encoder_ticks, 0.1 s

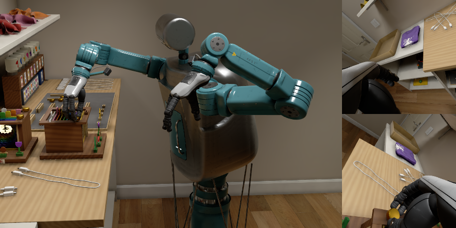R joints 120 18 -87 96 84 -66 36, 538 42 156, 0 0 -100, 70 71 0, 15, tips 15 32 124, 25 62 125, 6 62 125. L joints 92 123 -32 130 104 -91 39, 297 469 246, 0 0 -100, -91 -42 0, 96, tips 15 12 123, 21 -106 124, 4 -106 125. Torso joints 177. Base. Camera 705 1598 638, -30 -91 -30, -95 31 1
3410,2256,1061,3136,3006,1300,2462,15,15,32,124,25,62,125,6,62,125,3094,3444,1681,3522,3228,1009,2492,96,15,12,123,21,-106,124,4,-106,125,177,0,0,2048

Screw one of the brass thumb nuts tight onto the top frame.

3451,2231,1021,3160,2948,1259,2671,1,17,52,117,22,51,122,6,51,121,3093,3443,1682,3521,3229,1008,2492,96,15,12,123,21,-106,124,4,-106,125,177,0,0,2048
